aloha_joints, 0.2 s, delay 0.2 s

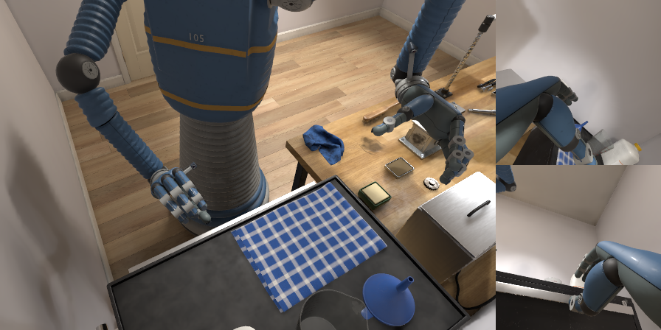R joints 74 -5 25 75 -56 104 -3, 631 185 121, 55 83 -6, 23 -8 97, 56, tips 26 34 198, 37 116 200, 7 117 199, -22 117 194. L joints 145 44 -62 130 -58 98 90, 441 683 346, 90 -43 -12, -43 -90 -1, 154, tips 26 17 196, 37 -167 199, 7 -168 200, -22 -169 194. Torso joints 347. Camera 1052 416 878, -63 -15 -76, -27 96 3
[2.536, 0.766, -1.074, 2.269, -1.009, 1.706, 1.573, 1.00, 0.026, 0.017, 0.196, 0.037, -0.167, 0.199, 0.007, -0.168, 0.200, -0.022, -0.169, 0.194, 1.291, -0.096, 0.444, 1.302, -0.980, 1.807, -0.051, 0.37, 0.026, 0.034, 0.198, 0.037, 0.116, 0.200, 0.007, 0.117, 0.199, -0.022, 0.117, 0.194, 0.347]

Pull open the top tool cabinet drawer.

[2.535, 0.769, -1.073, 2.268, -1.010, 1.708, 1.572, 1.00, 0.026, 0.017, 0.196, 0.037, -0.167, 0.199, 0.007, -0.168, 0.200, -0.022, -0.169, 0.194, 1.105, -0.129, 0.497, 0.970, -1.157, 1.825, -0.160, 0.37, 0.026, 0.034, 0.198, 0.037, 0.116, 0.200, 0.007, 0.117, 0.199, -0.022, 0.117, 0.194, 0.347]
